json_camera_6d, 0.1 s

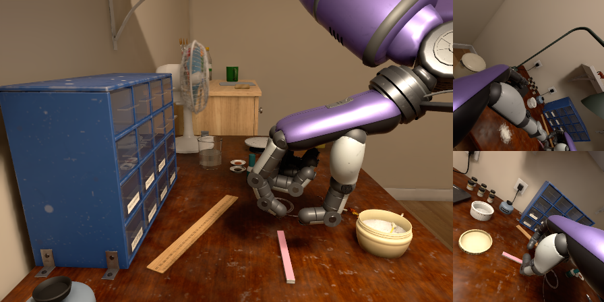R 109 115 515, -21 93 31, -96 -25 10, 5, tips 29 59 195, 31 105 197, 11 76 129, -17 70 114, -37 69 103. L 298 59 66, -62 -14 77, 73 -46 50, 168, tips 26 18 216, 37 -182 218, 7 -183 219, -22 -184 213, -49 -181 180. Camera 338, 0 -96 -29
{"right": {"position": [0.109, 0.115, 0.515], "rotation": [-0.165, 0.274, -0.947, -0.964, -0.246, 0.097], "gripper": 0.005, "thumb": [0.029, 0.059, 0.195], "index": [0.031, 0.105, 0.197], "middle": [0.011, 0.076, 0.129], "ring": [-0.017, 0.070, 0.114], "little": [-0.037, 0.069, 0.103]}, "left": {"position": [0.298, 0.059, 0.066], "rotation": [-0.288, -0.878, -0.384, 0.732, -0.460, 0.502], "gripper": 0.168, "thumb": [0.026, 0.018, 0.216], "index": [0.037, -0.182, 0.218], "middle": [0.007, -0.183, 0.219], "ring": [-0.022, -0.184, 0.213], "little": [-0.049, -0.181, 0.180]}}

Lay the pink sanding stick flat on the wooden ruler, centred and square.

{"right": {"position": [0.109, 0.117, 0.515], "rotation": [-0.165, 0.268, -0.949, -0.965, -0.241, 0.100], "gripper": 0.007, "thumb": [0.029, 0.058, 0.196], "index": [0.031, 0.106, 0.198], "middle": [0.010, 0.077, 0.130], "ring": [-0.017, 0.071, 0.116], "little": [-0.037, 0.068, 0.105]}, "left": {"position": [0.297, 0.060, 0.066], "rotation": [-0.287, -0.878, -0.384, 0.732, -0.460, 0.504], "gripper": 0.168, "thumb": [0.026, 0.018, 0.216], "index": [0.037, -0.182, 0.218], "middle": [0.007, -0.183, 0.219], "ring": [-0.022, -0.184, 0.213], "little": [-0.049, -0.181, 0.180]}}
